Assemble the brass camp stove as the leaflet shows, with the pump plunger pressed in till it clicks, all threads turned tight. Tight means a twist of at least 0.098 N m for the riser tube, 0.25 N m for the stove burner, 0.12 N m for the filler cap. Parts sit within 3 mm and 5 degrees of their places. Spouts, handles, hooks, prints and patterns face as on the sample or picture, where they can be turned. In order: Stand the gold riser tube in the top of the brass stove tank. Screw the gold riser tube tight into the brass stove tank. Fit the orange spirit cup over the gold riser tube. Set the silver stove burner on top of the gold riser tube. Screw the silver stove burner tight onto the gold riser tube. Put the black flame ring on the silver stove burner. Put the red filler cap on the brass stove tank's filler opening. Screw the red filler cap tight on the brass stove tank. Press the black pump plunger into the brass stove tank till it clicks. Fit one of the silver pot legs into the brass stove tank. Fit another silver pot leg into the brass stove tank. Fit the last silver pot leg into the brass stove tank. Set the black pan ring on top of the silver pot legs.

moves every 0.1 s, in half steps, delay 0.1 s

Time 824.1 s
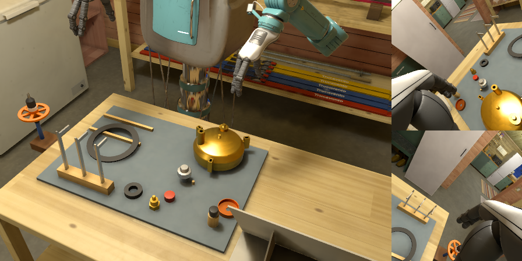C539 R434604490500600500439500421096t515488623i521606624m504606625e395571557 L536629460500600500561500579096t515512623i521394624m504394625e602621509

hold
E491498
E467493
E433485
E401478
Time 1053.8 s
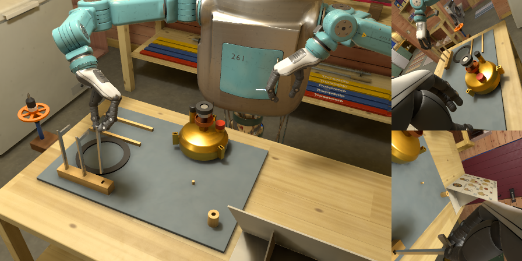C539 R446641428482588456592500462000t514535624i521549625m504553625e426611524 L561639458500600500598500520034t515478624i521429625m504428625e654610457

R581482529502476499500t504518494
R591482534502472499500
R598484534501470497500e502492496
R599486535501470497500e505490490
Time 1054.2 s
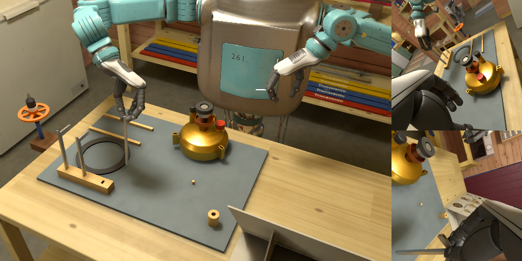C539 R467637435493588454599499483000t514536624i521549625m504553625e426611524 L561639458500600500598500520034t515478624i521429625m504428625e654610457

R599488535501470497500e508492483
R601488534502468496500
R600488533503468498500
R599486531502468499500
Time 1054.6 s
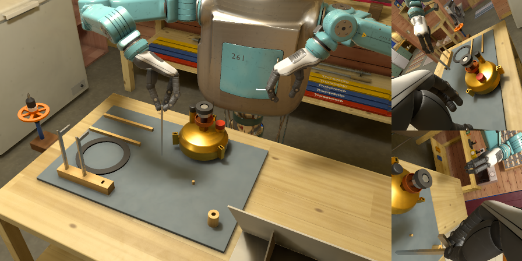C539 R486635441503589455600498503000t515536624i521549625m504552625e428609519 L561639458500600500598500520034t515478624i521429625m504428625e654610457

R601484530501468497500
R600486528502466496500t505518493e527490456
R596490526503464498500
R589496523502466499500
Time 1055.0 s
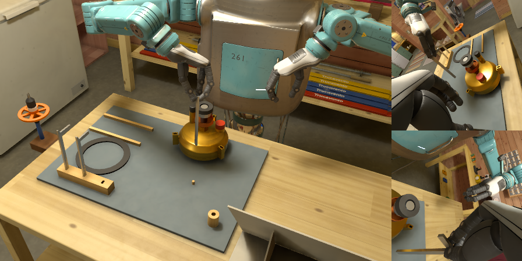C539 R510632448517590459595496530000t515536624i521549625m504552625e434608510 L561639458500600500598500520034t515478624i521429625m504428625e654610457

R571508521502470499500
R550518515503474498500
R527524509501482497500
R510524505501490497500
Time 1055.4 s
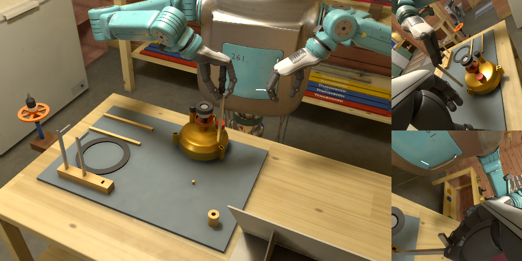C539 R519636451524590463589495544000t515536624i521550625m504552625e439610502 L561639458500600500598500520034t515478624i521429625m504428625e654610457

R501514502
R500504500500500500500
R500500500
hold
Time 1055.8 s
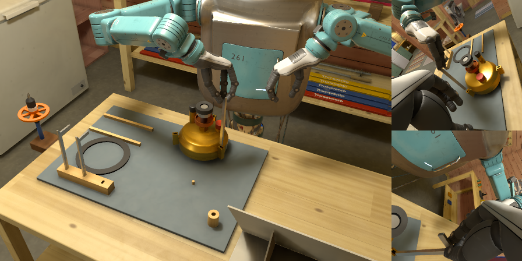C539 R520637451525590463589494546000t515536624i521550625m504552625e439612502 L561639458500600500598500520034t515478624i521429625m504428625e654610457

hold
R500504500500498500500
R500506500500494500500
R500506500502492499500
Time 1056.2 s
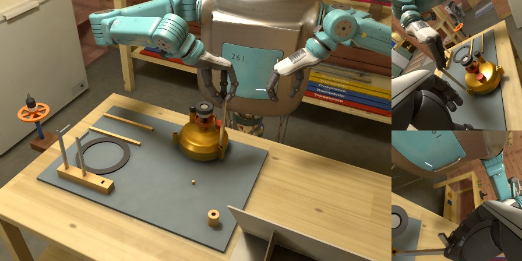C539 R520638451526590464588494548000t515536624i521550625m504552625e439612502 L561639458500600500598500520034t515478624i521429625m504428625e654610457

R499506503502494499500
hold
Rm500495497
hold
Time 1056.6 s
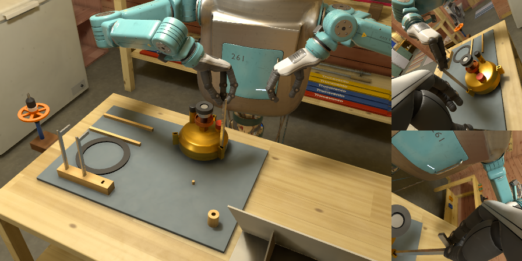C539 R520639452527590465587494550000t515536624i521550625m504552625e440613502 L561639458500600500598500520034t515478624i521429625m504428625e654610457

hold
R501500497
hold
R502504499500498500500
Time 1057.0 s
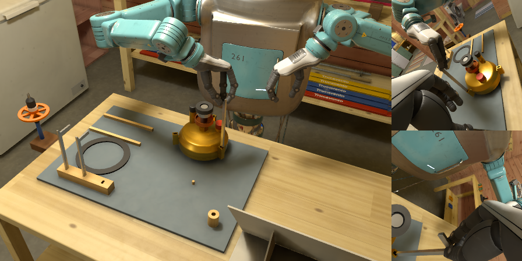C539 R520639451527590465587494549000t515536624i521550625m504552624e440613502 L561639458500600500598500520034t515478624i521429625m504428625e654610457

R502508499
R500510500
R500510500
Re496494505
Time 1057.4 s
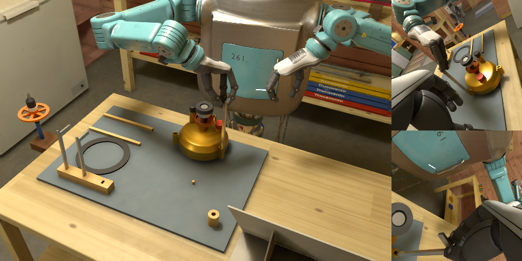C539 R520641451527590465586493550000t515536624i521550625m504552624e440614502 L561639458500600500598500520034t515478624i521429625m504428625e654610457

hold
hold
hold
hold
R500498500
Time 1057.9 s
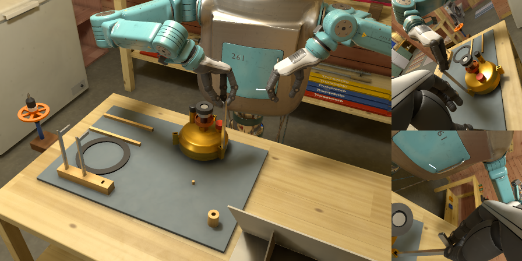C539 R520641451527590465586494550000t515536624i521550625m504552624e440613502 L561639458500600500598500520034t515478624i521429625m504428625e654610457

R500492500
R500486500
R500484500
hold
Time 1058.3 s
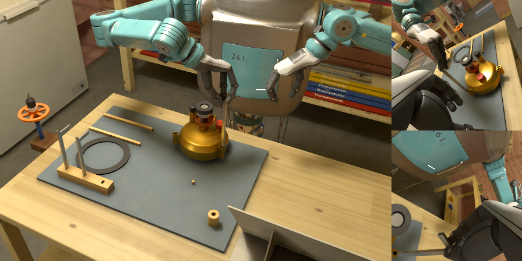C539 R520638451527590465586494550000t515536624i521550625m504552624e440612502 L561639458500600500598500520034t515478624i521429625m504428625e654610457

hold
hold
hold
R498502501501498502500
R498502501501496502500
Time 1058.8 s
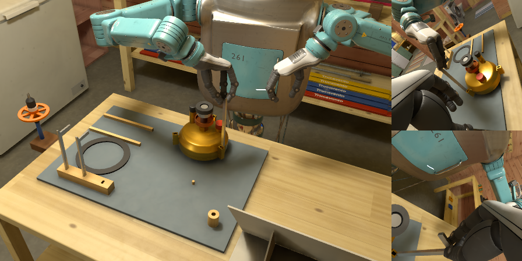C539 R520638451527590466586494551000t515536624i521550625m504552624e440612501 L561639458500600500598500520034t515478624i521429625m504428625e654610457

R498502501501496502500
hold
hold
hold
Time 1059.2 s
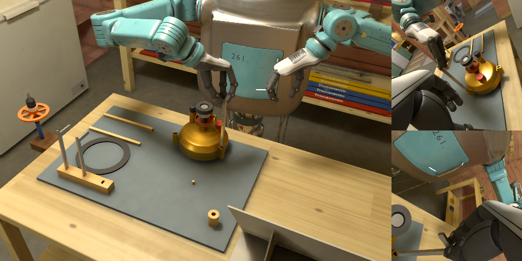C539 R520639451527590467585494552000t515536624i521550625m504552624e440612501 L561639458500600500598500520034t515478624i521429625m504428625e654610457

R500502500501500502500
R500504500
R500506500501500502500
R500508500
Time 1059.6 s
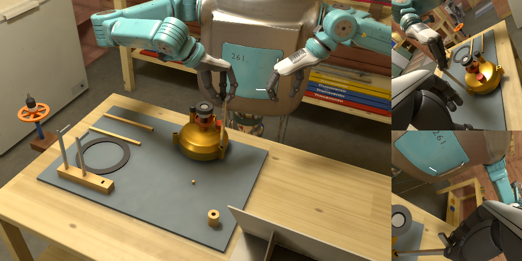C539 R520639451526591467585495552000t515536624i521550625m504552624e441612501 L561639458500600500598500520034t515478624i521429625m504428625e654610457

R500510500
R500510500
hold
R500502500
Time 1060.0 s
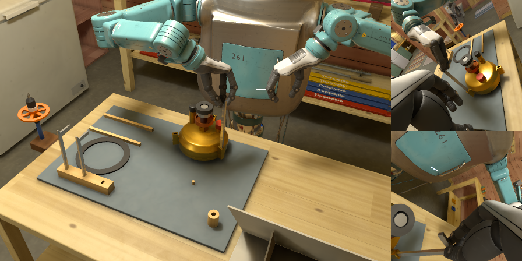C539 R520641451526591467585495552000t515536624i521550625m504552624e441613501 L561639458500600500598500520034t515478624i521429625m504428625e654610457

hold
hold
R500510500
R500522500
R500530500
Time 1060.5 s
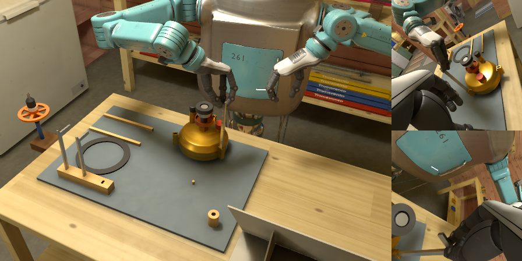C539 R520643451526591467585495552000t515536624i521550625m504552624e440614501 L561639458500600500598500520034t515478624i521429625m504428625e654610457

R500530500
R498526501
R498520501
hold
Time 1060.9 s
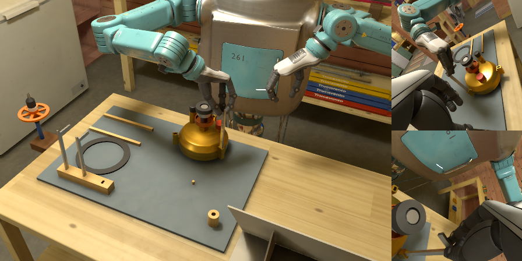C539 R519649451526591467585495552000t515536624i521550625m504552624e440617501 L561639458500600500598500520034t515478624i521429625m504428625e654610457

R500506500
hold
hold
hold
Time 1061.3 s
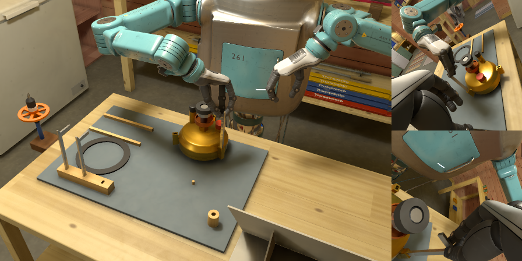C539 R519649451526591467585495552000t515536624i521550625m504552624e440618501 L561639458500600500598500520034t515478624i521429625m504428625e654610457

R500500500500502500500t502509497i499495498m500498499
R500500500502504499500t500501500i500501500m500499500
Rt500499500m500501500
R500500500500500500500t500499500i500502501m500502500
R500490500498498501500t501499500i500504501m500503500
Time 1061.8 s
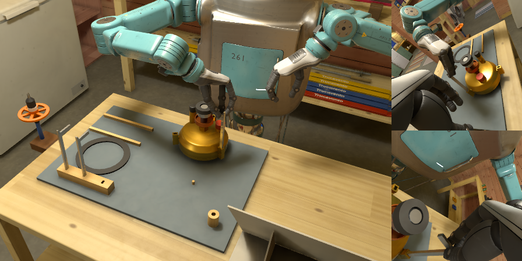C539 R519649451526591468586494551003t514533625i521549625m504553624e440618502 L561639458500600500598500520034t515478624i521429625m504428625e654610457

R500478500t501499500i500507502m500504500
R498468501501508502500t501492500i500514500m500509501e497476502
R497466502504520502500t500487500i500522499m500514501e493470507
R491470501507538503500t500490500i500518500m500513501e487468516
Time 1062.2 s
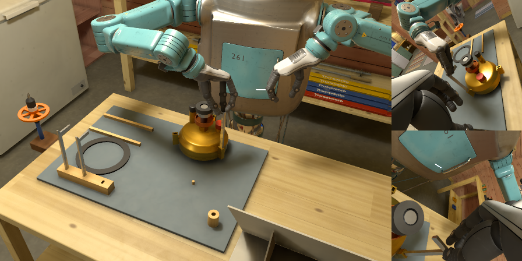C539 R519645451523591467588495548015t515529625i521557627m504559625e439613502 L561639458500600500598500520034t515478624i521429625m504428625e654610457

R486474500510552505500t500496499i500510499e480464525
R480476499514562503500t500501500i500502500e479458530
R477476498516568502500
R472478497514570500500
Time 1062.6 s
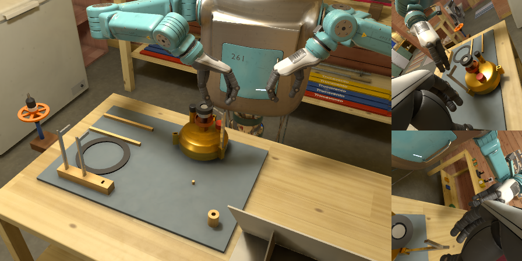C539 R515639451508595468599495510033t515523624i521571626m504570625e435605508 L561639458500600500598500520034t515478624i521429625m504428625e654610457

R465482494516568499500 L500500500
R460484493515568497500
R456486491516570495500
R453486490514570493500e489470531
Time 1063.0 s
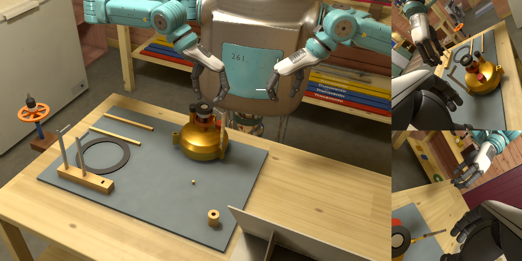C539 R507635450495597478592496461032t515523625i521571626m504570625e432599514 L561639458500600500598500520034t515478624i521429625m504428625e654610457

R449488491513570491500
R445490488511570491500
R442492488510570489500
R437494488508568487500
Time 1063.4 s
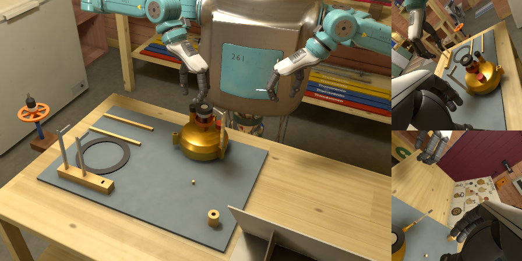C539 R494633448494599491555496417032t515523625i521571626m504570625e430595520 L561639458500600500598500520034t515478624i521429625m504428625e654610457

R435496488507568486500
R432496487505570485500e492492524
R429498487505570485500e493492522
R426500486502570484500e493498519
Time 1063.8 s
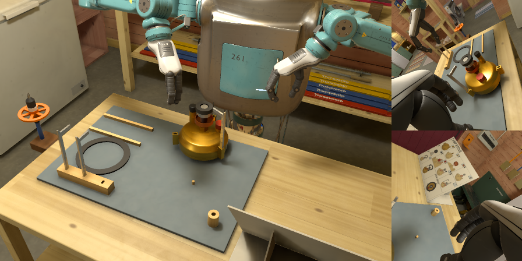C539 R480632446503600497508497400032t515523625i521571626m504570625e428594525 L561639458500600500598500520034t515478624i521429625m504428625e654610457

R425502487500568486500
R423504488497568485500
R422504486496570486500
R421508489494570487500
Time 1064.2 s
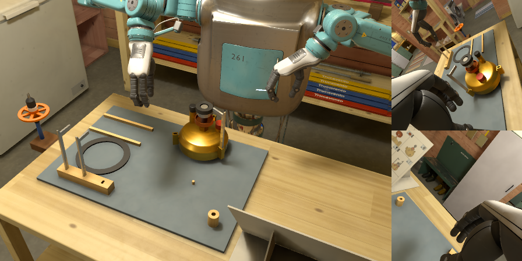C539 R466633443511599493464497407032t515523625i521571626m504570625e426596529 L561639457500600500598500520034t515478624i521429625m504428625e654610457

R421510489492568488500
R419514489490568488500e498504504
R419516489488570489500e501502497
R421516489487570492500e502504492
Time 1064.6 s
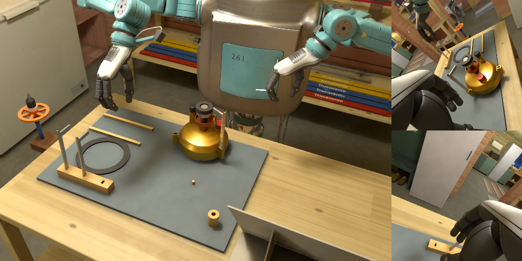C539 R447635440513597479419498441032t515523625i521571626m504570625e426597529 L561639458500600500598500520034t515478624i521429625m504428625e654610457

R421520489488568493500e503510483
R421522489487568494500e506508480
R422526491485570495500e506510477
R424528490483570499500e509510470
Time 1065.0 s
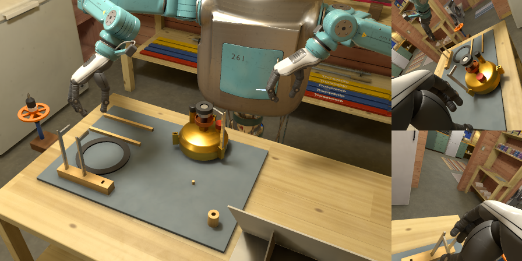C539 R430640438504594465401499488032t515523625i521571626m504570625e427599526 L561639458500600500598500520034t515478624i521429625m504428625e654610457

R427530490484568501500
R434528490487562502500
R445528493489552502500
R461520495491536504500
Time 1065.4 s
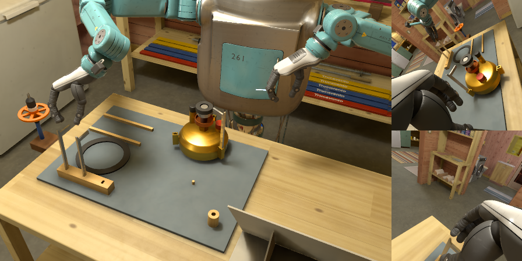C539 R417645436488590459404500528032t515523625i521571626m504570625e429602518 L561639458500600500598500520034t515478624i521429625m504428625e654610457

R476512496495524503500
R487506499
R497502499
hold
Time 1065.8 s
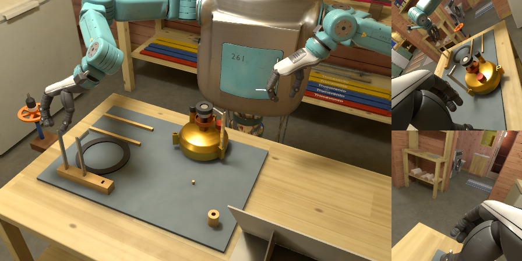C539 R412648435480589458409499542032t515523625i521571626m504570625e431603515 L561639458500600500598500520034t515478624i521429625m504428625e654610457

hold
R500512500498500501500t500506500i500494500m500495500
R498524501497500502500
R498530501t500506500i500494500m500495500
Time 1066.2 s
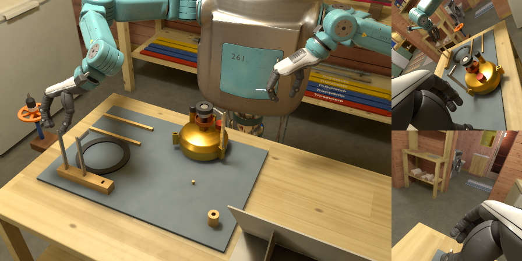C539 R412651435479588457409499542023t515528625i521566626m504566626e430604516 L561639458500600500598500520034t515478624i521429625m504428625e654610457

R500530500t500505500i500494500m500494500e500504500
R500524500499500498500t500505500i500494500m500495500
R500514500499502498500t500505500i500494500m500494500
R500510500t500505500i500494500m500494500
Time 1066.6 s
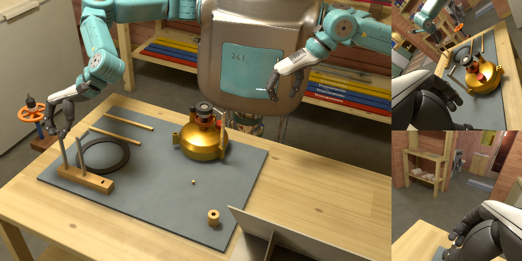C539 R412655435480588457409500542013t516533625i521560626m504561626e430605516 L561639458500600500598500520034t515478624i521429625m504428625e654610457

R500504500500498500500t500505500i500494500m500494500
R500500500t500505500i500493500m500494500
Rt500506500i500494500m500494500
Rm500497499
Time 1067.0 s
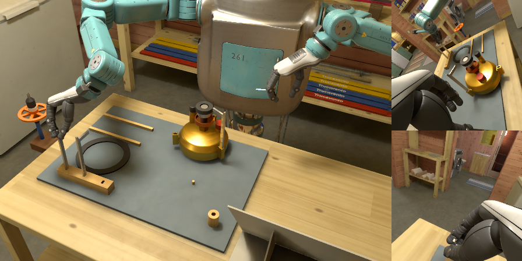C539 R412655435480588457409500542002t516537625i521553626m504554626e430606516 L561639458500600500598500520034t515478624i521429625m504428625e654610457

Rt500507497i500495497
R500500500501500502500t501513494i499491496m501496497
Rt501518492i499489494m501494496
Rt501514495i499492497m501495497
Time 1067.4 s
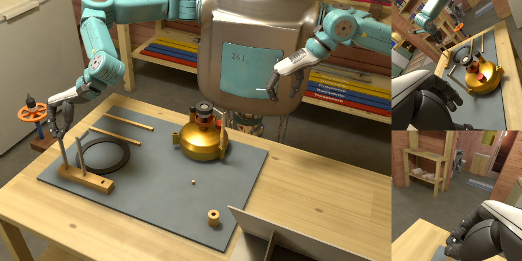C539 R412656435479588457409499542000t516539624i521551625m504554625e430606516 L561639457500600500598500520034t515478624i521429625m504428625e654610457

R501492502t501511496i500495498
R502482503
R502464503t501512496i500494497m500495498
R502448503t501511496i499494498
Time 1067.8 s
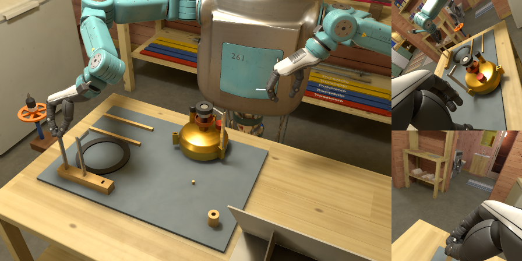C539 R412651436479588457409499542000t516540624i521550625m505554625e430604516 L561639458500600500598500520034t515478624i521429625m504428625e654610457

R502448503i499495498
R501458502t501511496i499494498
R501476502t500511496i500493497m500495498
Rt501512495i499492496m500495497
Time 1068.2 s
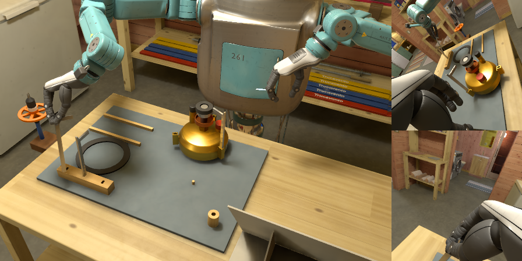C539 R412643436479588457409499542000t516542623i521550625m504553625e430601517 L561639458500600500598500520034t515478624i521429625m504428625e654610457

Ri499491496
Rt501514495
hold
R500500500500498500500
